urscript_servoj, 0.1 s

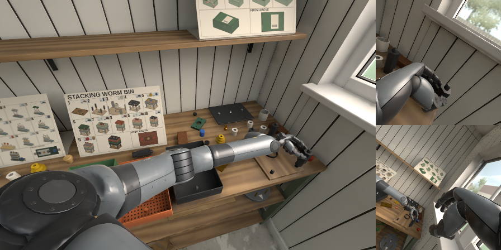R joints -33 64 78 118 133 -76 -28, 363 -441 445, 43 37 -82, 64 52 57, 44, tips 16 16 123, 26 76 124, 6 77 125, -13 40 66. L joints 53 6 -46 52 78 -17 40, 710 -177 101, -5 -93 -37, -100 4 2, 23, tips 17 -24 123, 25 -63 125, 6 -62 124, -14 -43 56. Torso joints 706. Base. Head 30 42. Camera 123 41 617, 64 37 -67, 50 -87 0
servoj([-0.5783, 1.1097, 1.3528, 2.0535, 2.3144, -1.3330, -0.4929]) # right
rq_move(138) # right
set_thumb([0.016, 0.016, 0.123]) # right
set_index([0.026, 0.076, 0.124]) # right
set_middle([0.006, 0.077, 0.125]) # right
set_ring([-0.013, 0.040, 0.066]) # right
servoj([0.9248, 0.1099, -0.8026, 0.9107, 1.3609, -0.3045, 0.7051]) # left
rq_move(195) # left
set_thumb([0.017, -0.024, 0.123]) # left
set_index([0.025, -0.063, 0.125]) # left
set_middle([0.006, -0.062, 0.124]) # left
set_ring([-0.014, -0.043, 0.056]) # left
set_torso([0.706])
set_base([0.000, 0.000, 0.0000])
set_head([0.5223, 0.7326])

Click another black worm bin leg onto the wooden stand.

set_index([0.027, 0.077, 0.124]) # right
set_middle([0.006, 0.078, 0.124]) # right
set_ring([-0.013, 0.041, 0.066]) # right
servoj([0.9270, 0.1047, -0.7995, 0.8986, 1.3785, -0.3043, 0.6837]) # left
rq_move(234) # left
set_thumb([0.021, -0.054, 0.113]) # left
set_index([0.024, -0.045, 0.119]) # left
set_middle([0.006, -0.052, 0.120]) # left
set_base([0.000, 0.000, -0.0004])
